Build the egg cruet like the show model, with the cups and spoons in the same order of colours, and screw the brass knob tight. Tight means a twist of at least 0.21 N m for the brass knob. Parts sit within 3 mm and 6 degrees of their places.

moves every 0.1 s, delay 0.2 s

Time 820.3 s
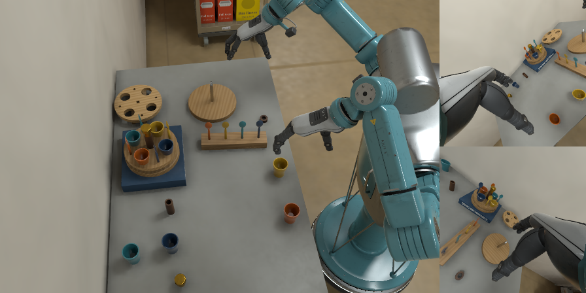C554 R520717494500600500400500503096t515488623i521606624m504606625e579703548 L546697394500600500600500497096t515512623i521394624m504394625e590687334

hold
R501497500 L501497500e496501501
R502490500e495502497 L502491500e490500503
R502482500500500501500e492501493 L502483500500500501500e487495505
R501476500e492495491 L502476500e488490507
R501474500e495489490 L502474500e490487508
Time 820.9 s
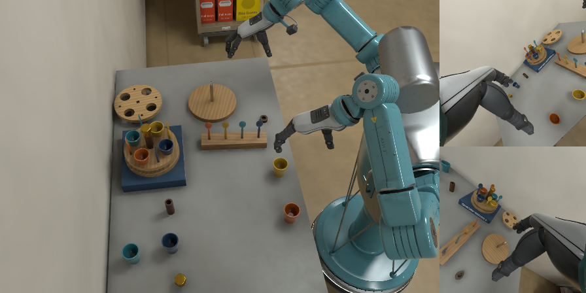C554 R521713494499600500400499503096t515488623i521606624m504606625e577703547 L547693394500600500600500497096t515512623i521394624m504394625e586686335

R501476500e497487491 L501476500e493486508
R500480500e499488493 L499480500e496486506
R500483500e500488494 L499483500e497487504
R499482500e500487494 L500482500e499485503
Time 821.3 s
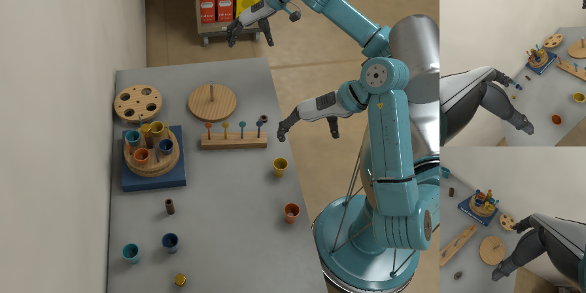C554 R521702494499600500400499503096t515488623i521606624m504606625e576698543 L547682394499600500600501497096t515512623i521394624m504394625e584681338

R499481500e500486493 L500480500e501482503
R499479499e499486492 L499479500e502480503
R499481500e499488491 L498480500e502481502
R498486500e498491493 L498485500500500499500e503483500
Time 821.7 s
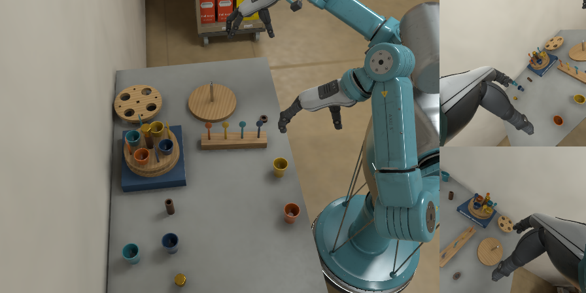C554 R521694494499600500400499503096t515488623i521606624m504606625e576693540 L547674394499600500600501497096t515512623i521394624m504394625e584674339

R498494500500500499500e496499493 L497493500e502490499
Re496504494 Le500497500
hold
hold
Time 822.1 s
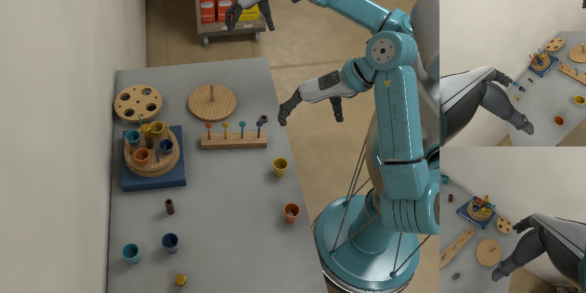C554 R520691494500600500400500503096t515488623i521606624m504606625e575692538 L546671394500600500600500497096t515512623i521394624m504394625e584669339

hold
hold
R501509499500499500500t500504501i500497501m500496500e503502507 L495508504500501500500t500497501i500503501m500504500e501501498
R503518499500498500500t500509501i500491501m500491500e507505514 L489516508500503500500t500491501i500509501m500509500e502502496
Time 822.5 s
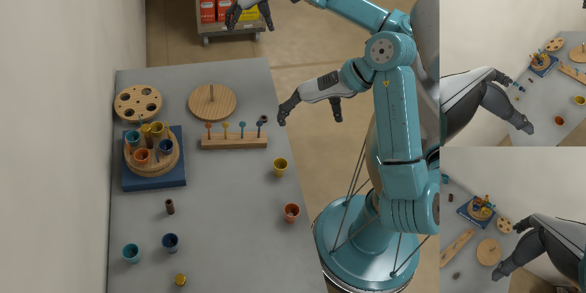C554 R520691494500600500400500503096t515488623i521606624m504606625e575692537 L546670394500600500600500497096t515512623i521394624m504394625e584669339

R505528499500497500500t500510501i500489501m500488500e510507519 L484525512500505500500t500488501i500511501m500512500e502503495
R506534499500496500500t500512500i500488500m500488500e513508522 L480530515500506500500t500488500i500512500m500512500e497507497
R507543498500496500500t500512500i500489500m500488500e514513523 L476537518500507500500t500489500i500510500m500511500e490514500
R508548498500495500500t500512500i500489500m500488500e512519520 L473541520500509501500i500505500m500503500
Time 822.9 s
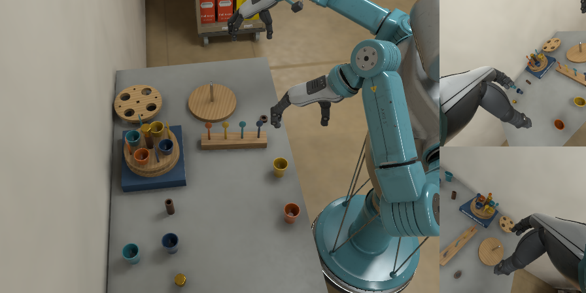C554 R522701493500600500400500499079t515500624i521593626m504594625e579694544 L540680399501600500600499491079t515500624i521407626m504406625e584671338

R509551498500495500500t500513500i500489500m500488500 L472543521500509501500t500497500i500501500m500501500
R509550497499494500500t500502500i500501500m500500499 L472543521501509500500t500495500i500502500m500502500
R509551497499494499500t500508500i500496500m500498500 L472543521501509500500t500486500i500508500m500506500
R509551498500495499500t499500500i500497500m500497500 L471543521500509500500t500499500i500501500m500501500
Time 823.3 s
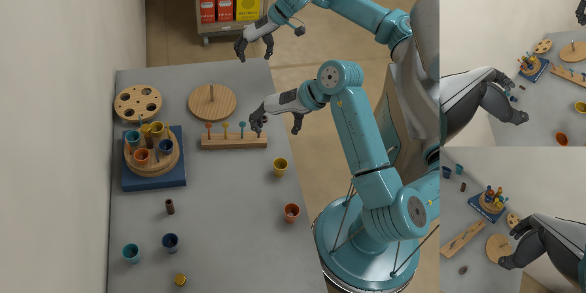C554 R526722492499600500400499492054t515513624i521582626m504581625e584704552 L529697407500600500598500478066t515493624i521412626m504411625e577679340

R509551498500495500500t500503500 L472543521500508501500t500504500i500499500m500501500
R509551497500494500500t500502500i500496500m500495500 L472544521500508501500
R509551498500494500500t501511499i500493499 L472544521501509501500
R509551498500495500500t500501500i500498500 L472544520501509500500
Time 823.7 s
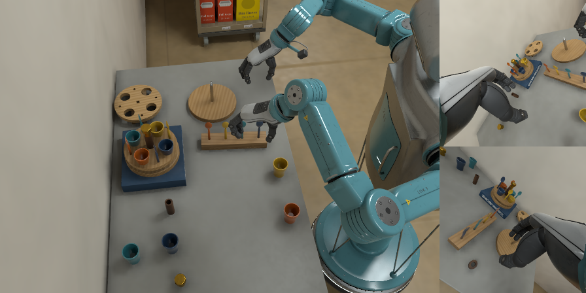C554 R529744491500600500401500484048t515515625i521578626m504578625e588715557 L517716416500600499594500466062t515491625i521414626m504414625e570689345

R508550498499495500500t500499500 L473544520500508500500
R508548497499495500500 L475543519500508501500
R507543498500495500500 L478540517500508501500
R506537498500496500500 L482534513501507501500
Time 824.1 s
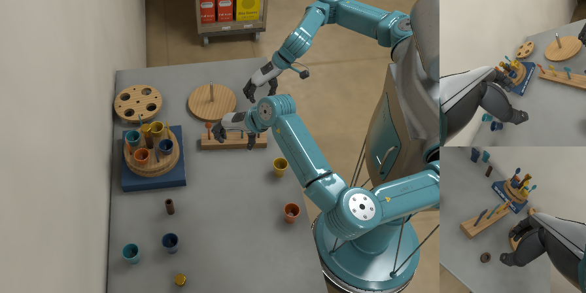C554 R533765490500600500403500476043t515518624i521576626m504576625e594725559 L506734425500600499589499455063t515492625i521414626m504414625e565699352

R504528499500497500500 L487527509501505501500
R502520500 L492521506500503501500
R501511500500499501500 L496511503
L499504501
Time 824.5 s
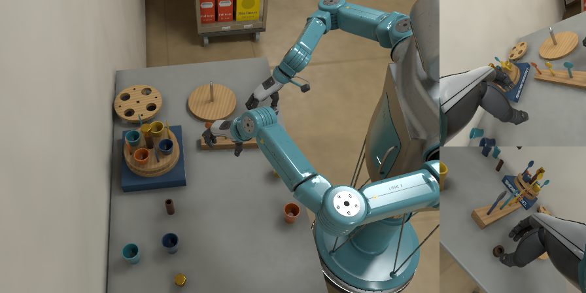C554 R535777490500600500404500472044t515517624i521576626m504576625e596730559 L500746429500600500585500448063t515492625i521414626m504414625e563706357

R500500500500500500500
hold
L500500499
R500504500
